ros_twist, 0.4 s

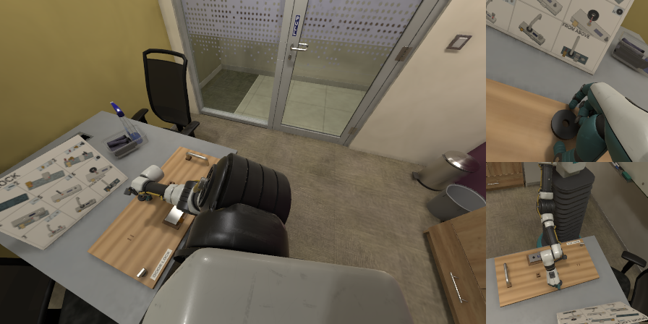R 553 -416 24, 11 25 -96, 92 -40 0, 38, tips 15 11 114, 15 83 115, 7 43 74, -10 40 66, -21 39 60. Base. Head -83 51. Camera 1 -81 796, 7 -63 -78, -99 -12 0

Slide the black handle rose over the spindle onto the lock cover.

twist: {linear: {x: -0.005, y: -0.001, z: 0.002}, angular: {x: 0.00, y: 0.00, z: 0.00}}
gripper: {position: 0.038}
thumb: {thumb_x: 0.000, thumb_y: 0.000, thumb_z: 0.000}
index: {index_x: 0.000, index_y: 0.000, index_z: 0.000}
middle: {middle_x: 0.000, middle_y: 0.000, middle_z: 0.000}
ring: {ring_x: 0.000, ring_y: 0.000, ring_z: 0.000}
little: {little_x: 0.000, little_y: 0.000, little_z: 0.000}
cmd_vel: {linear: {x: 0.000, y: 0.000}, angular: {z: 0.000}}
head: {pan: 0.00, tilt: 0.00}
